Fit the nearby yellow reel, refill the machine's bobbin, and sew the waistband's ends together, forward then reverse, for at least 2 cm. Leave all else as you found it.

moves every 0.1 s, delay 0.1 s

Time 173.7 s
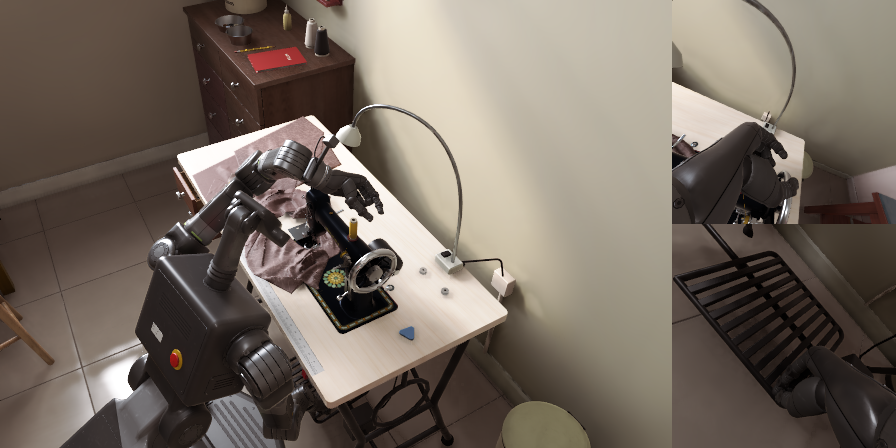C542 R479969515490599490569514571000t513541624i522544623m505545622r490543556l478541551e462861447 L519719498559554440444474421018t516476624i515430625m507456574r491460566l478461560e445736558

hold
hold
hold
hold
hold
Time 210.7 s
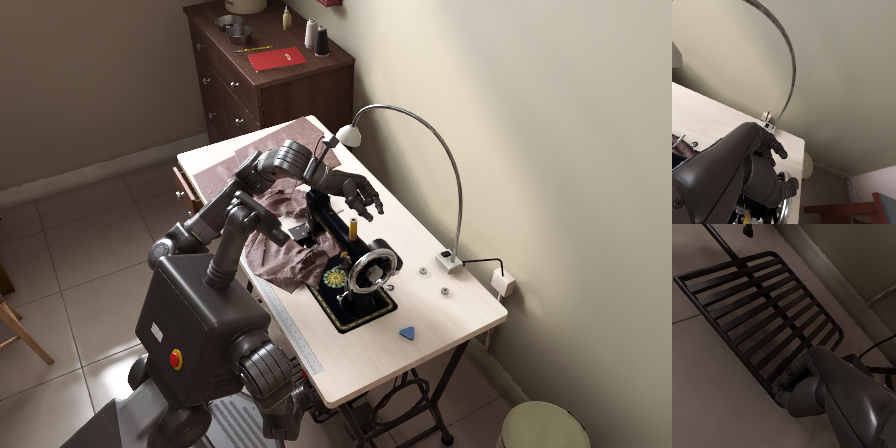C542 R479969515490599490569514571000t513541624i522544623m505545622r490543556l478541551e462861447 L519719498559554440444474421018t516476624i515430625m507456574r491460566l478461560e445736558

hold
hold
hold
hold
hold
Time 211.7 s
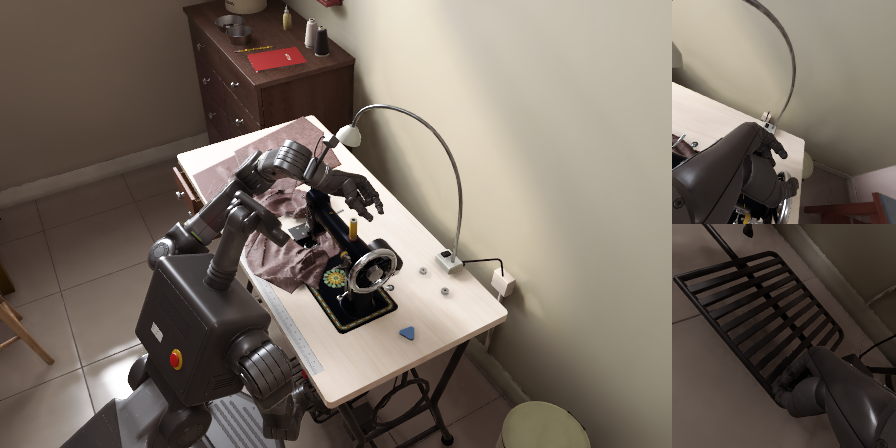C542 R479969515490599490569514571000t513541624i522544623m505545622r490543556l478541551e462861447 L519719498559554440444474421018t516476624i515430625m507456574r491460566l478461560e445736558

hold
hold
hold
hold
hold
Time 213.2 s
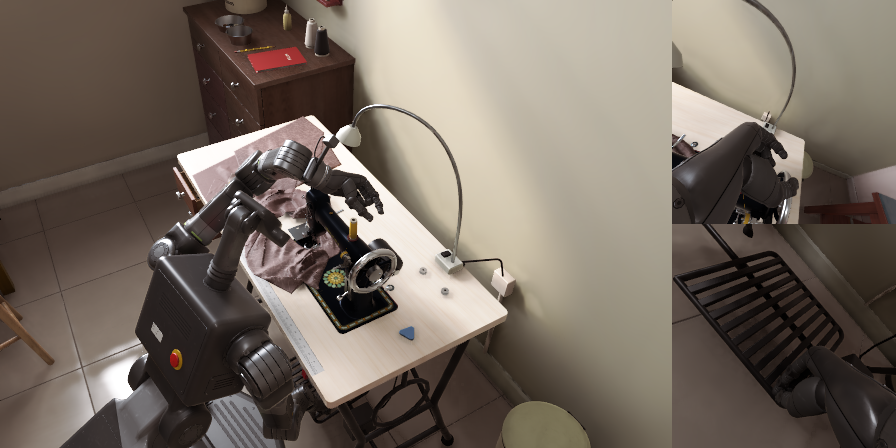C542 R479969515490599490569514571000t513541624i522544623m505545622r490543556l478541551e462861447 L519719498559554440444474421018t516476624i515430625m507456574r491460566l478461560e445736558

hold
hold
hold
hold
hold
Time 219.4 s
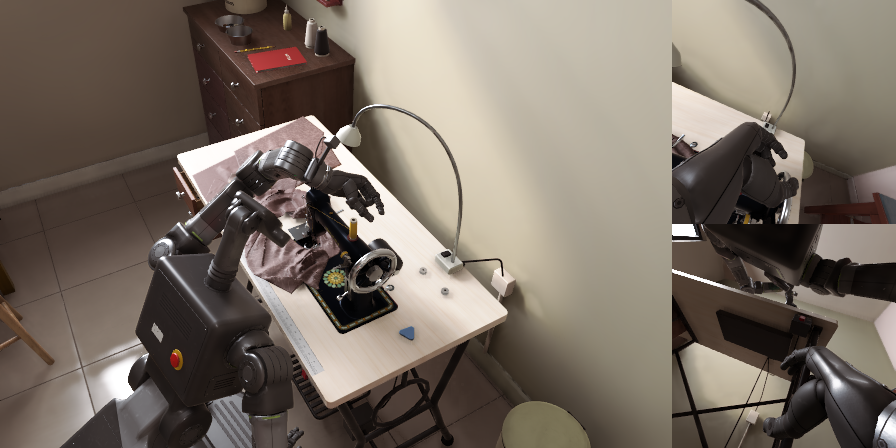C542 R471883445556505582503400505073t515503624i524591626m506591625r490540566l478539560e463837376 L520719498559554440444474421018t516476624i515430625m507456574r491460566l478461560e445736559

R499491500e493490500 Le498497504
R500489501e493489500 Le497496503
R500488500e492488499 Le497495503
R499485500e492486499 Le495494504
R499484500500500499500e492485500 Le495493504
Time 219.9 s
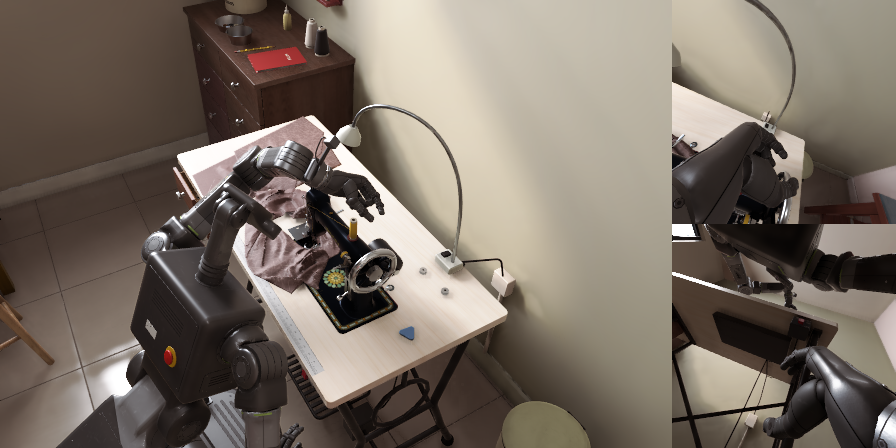C542 R471878445556505583503400504073t515503624i524591626m506591625r490540566l478539560e458831375 L520719498559554440444474421018t516476624i515430625m507456574r491460566l478461560e443733560

R499483500e491484500 L499500500e494492503
R499483500e491483500 Le493492503
R499481500e491481500 Le493491503
R500480500e491480500 Le492491503
R500479500e491479500 Le491490502
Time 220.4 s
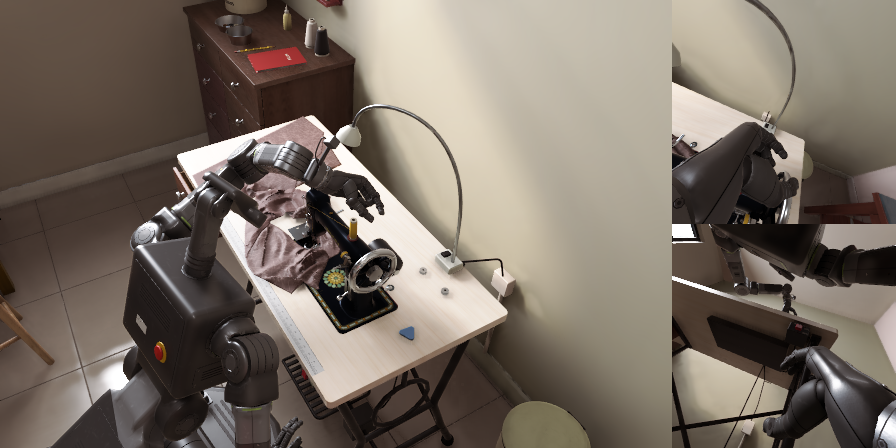C542 R471869445556504583502400504073t515503624i524591626m506591625r490540566l478539560e454822375 L520719498559554440444474421018t516476624i515430625m507456574r491460566l478461560e439729562

R499479500e491480500 Le491490502
R499477500e491478499 L499500501e490489502
R499477500e491478499 Le490488501
R499476500e492478499 Le490488501
R499476500e492478499 Le491489500
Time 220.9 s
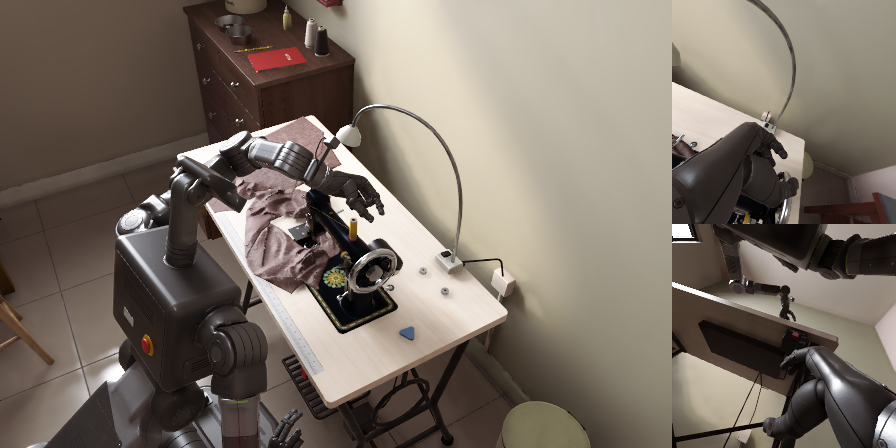C542 R471857445556505583502400504073t515503624i524591626m506591625r490540566l478539560e449809374 L520719498559554440444474421018t516476624i515430625m507456574r491460566l478461560e434722563

R499475500e492477498 Le491489500
R500475500e492477498 Le491488499
R500475500e493477498 Le491488499
R499475500e493477497 Le491488499
R499474500e493477496 Le491488499
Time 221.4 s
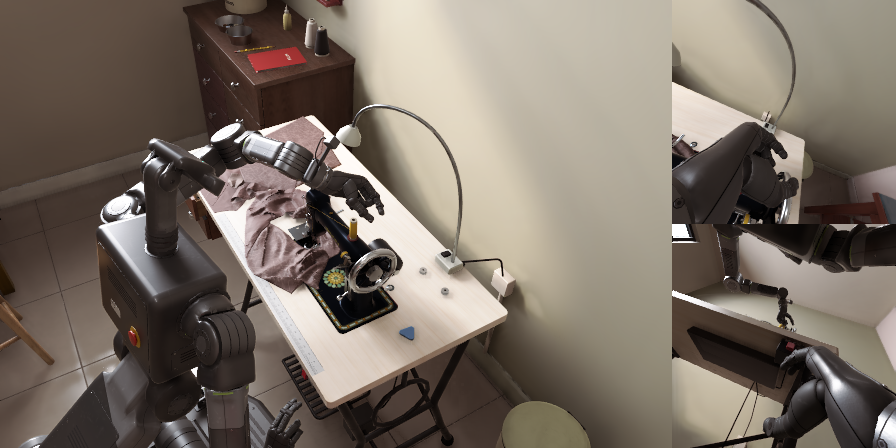C542 R471846445556505583502400504073t515503624i524591626m506591625r490540566l478539560e446799373 L520720498559554440444474421018t516476624i515430625m507456574r491460566l478461560e430717562

R499476501e493478498 Le492488498
R499478501e494480500 Le492489498
R499479500e494480500 L499499501e492489498
R500478500e494479499 L499499501e493488498
R500478500e494479499 Le493488498
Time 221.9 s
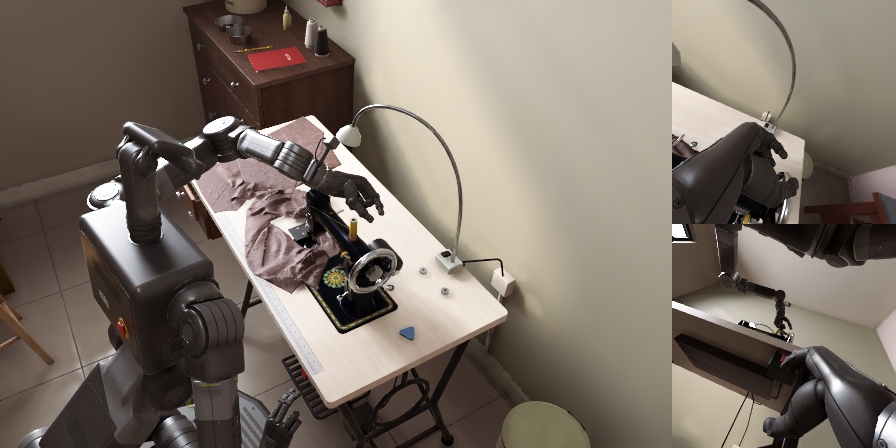C542 R471834445556505583502400504073t515503624i524591626m506591625r490540566l478539560e442788372 L520719498559554440444474421018t516476624i515430625m507456574r491460566l478461560e426711562

R500478501e494479499 L499499501e493489498
R499479500e494480500 Le494489498
R499479500e495479500 L499499501e494489498
R499479500e495480500 Le494489498
R500479501e495480500 Le495489498
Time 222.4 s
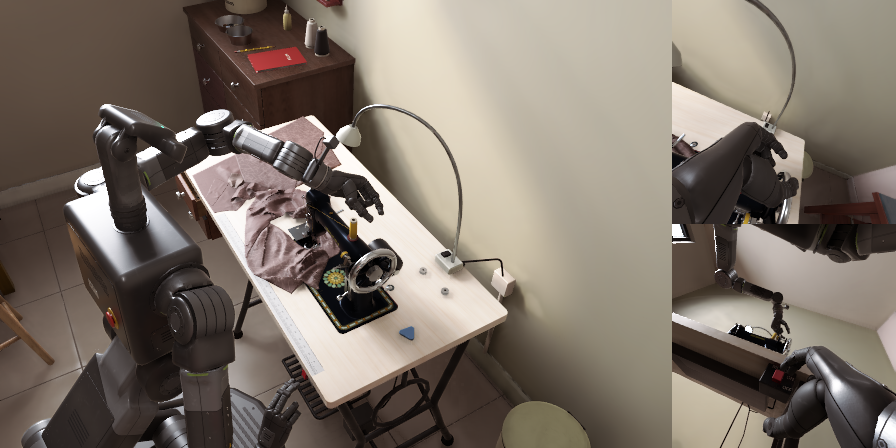C542 R471823444556505583502400504073t515503624i524591626m506591625r490540566l478539560e439777372 L519719498559554440444474421018t516476624i515430625m507456574r491460566l478461560e422705560

R500480501500500501500e495480500 Le495490498
R500481501e495481502 Le495490498
R499482500e495481504 Le495489498
R499483500e496482504 Le496489498
R499485501e496485502 L499499501e497491498
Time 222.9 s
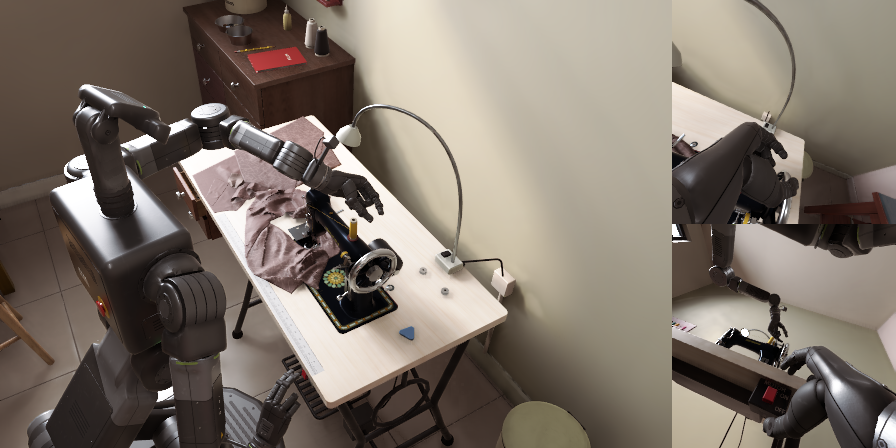C542 R471813444556505583503400504073t515503624i524591626m506591625r490540566l478539560e437767373 L519719498559554440444474421018t516476624i515430625m507456574r491460566l478461560e420700559

R500486501e497487500 Le497493498
R500487501e497488499 Le498494499
R500488501e497489500 Le498494499
R500490501e496490500 Le498495499
R499491501e497492500 Le499496499
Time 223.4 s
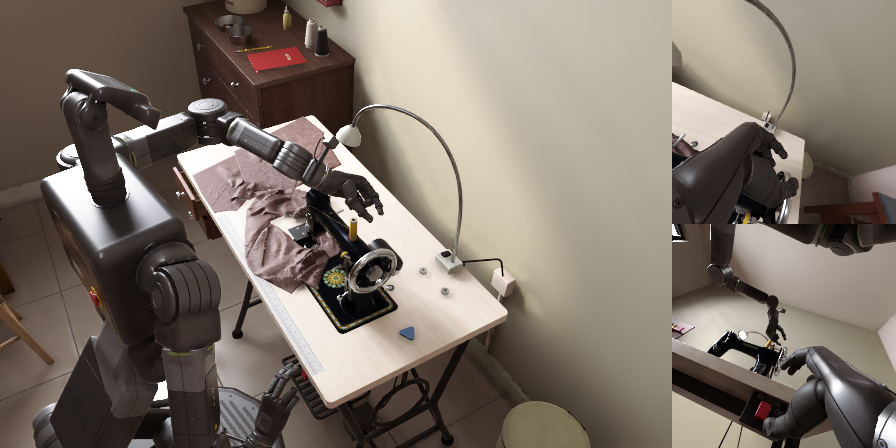C542 R471807444556505583503400504073t515503624i524591626m506591625r490540566l478539560e435761373 L519719498559554440444474421018t516476624i515430625m507456574r491460566l478461560e418696558

R499492501e497493500
R500494501e497495500 L500498501
R500496500e497497500
hold
hold
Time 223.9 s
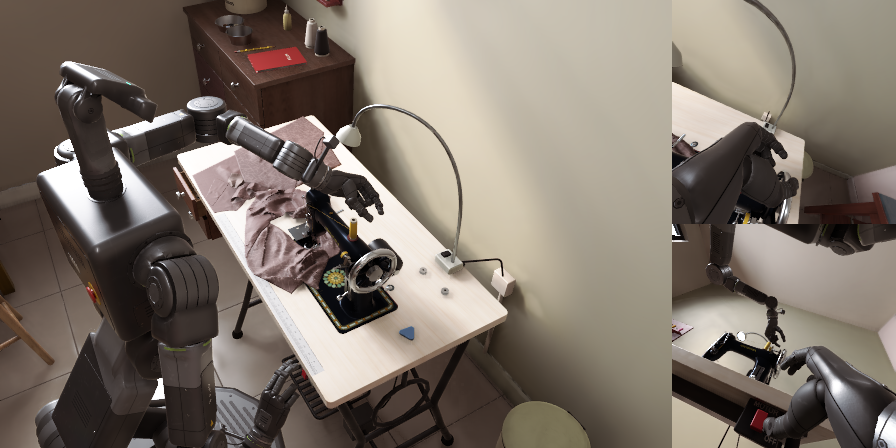C542 R471804444556505583503400504073t515503624i524591626m506591625r490540566l478539560e433758374 L519719498559554440444474421018t516476624i515430625m507456574r491460566l478461560e418695558

R500499501
hold
hold
R502499508
R505500514
R507500518
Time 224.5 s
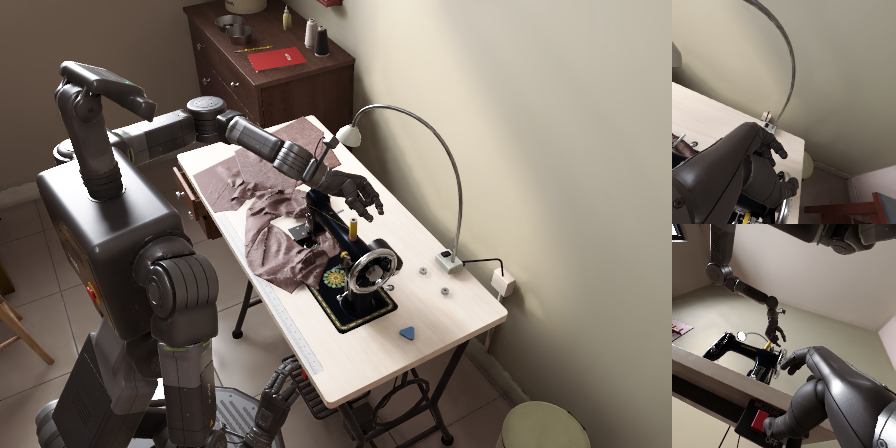C542 R472804447556505583503400504073t515503624i524591626m506591625r490540566l478539560e434759375 L519719498559554440444474421018t516476624i515430625m507456574r491460566l478461560e418694558

R508501517499500500500
R509501513
R508501508
R507501504
R506501504
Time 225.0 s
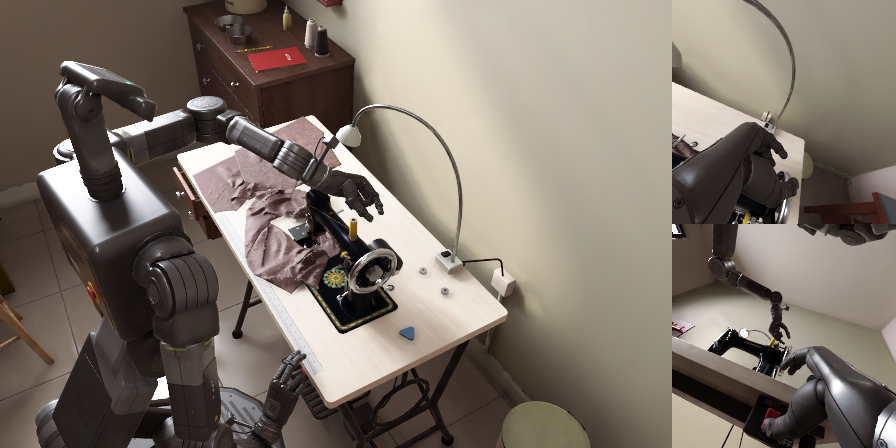C542 R476805452556506583503400505074t516502624i524591626m506591625r490540566l478539560e435760378 L519719498559554440444474421018t516476624i515430625m507456574r491460566l478461560e418694558

R505500503
Rt497501500
R499498498
R496497493
R491497487t497501500
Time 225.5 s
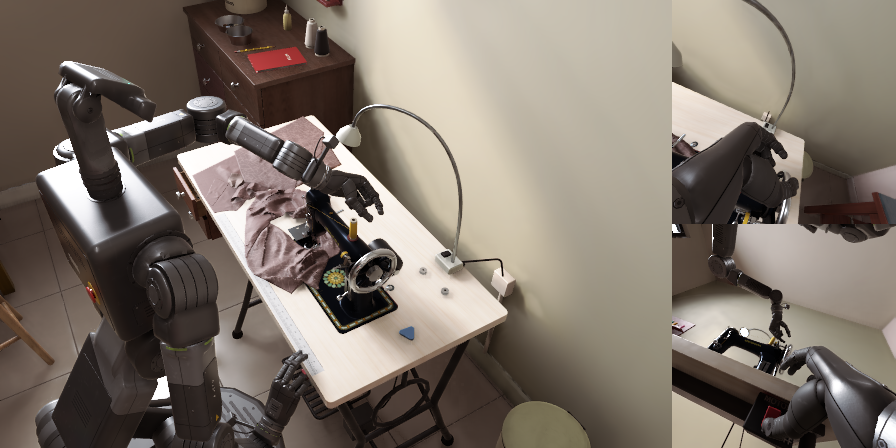C542 R476805452556506583503400505074t516502624i524591626m506591625r490540566l478539560e436760379 L519719498559554440444474421018t516476624i515430625m507456574r491460566l478461560e418694558

R487497482t499501500
R487497483 L499499501
R490497488t501500500
R495498495
R498498499
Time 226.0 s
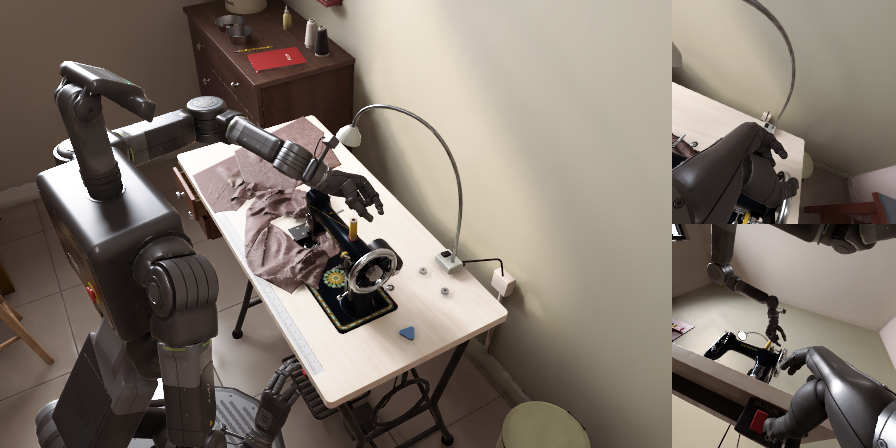C542 R471804444556506582503400505073t514503624i524591626m506591625r490540566l478539560e433758374 L519719498559554440444474421018t516476624i515430625m507456574r491460566l478461560e418694558

hold
hold
hold
R499493498500499501500t500506500i500496500m500494500
R499485494500497502500t500512500i500490500m500489500
R500472488500494504500t500513500i500489500m500488500
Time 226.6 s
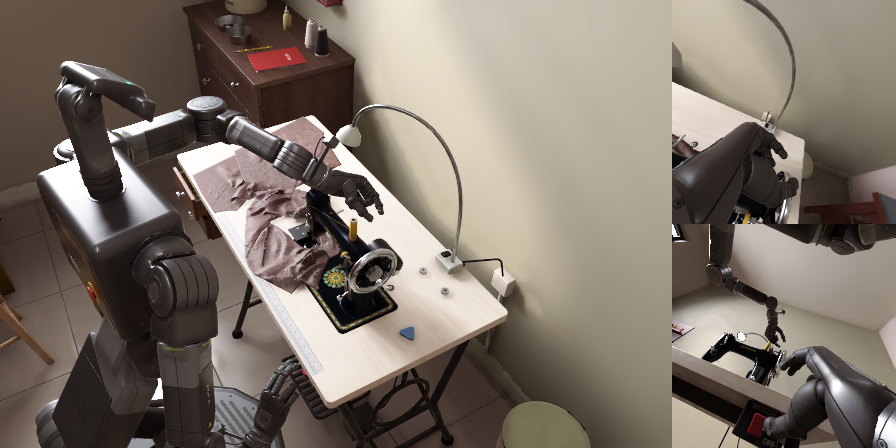C542 R471801443555506583504400505063t515508624i524587626m506585625r490540566l478539560e433756370 L519719498559554440444474421018t516476624i515430625m507456574r491460566l478461560e418694558

R502461484501491506500t500504500i500489500m500495500
R508457485501488508500t500503500i500495500m500495500
R516459490502487509500t500503500i500497500
R527466499502486509500
R537473506502485510500i500497500
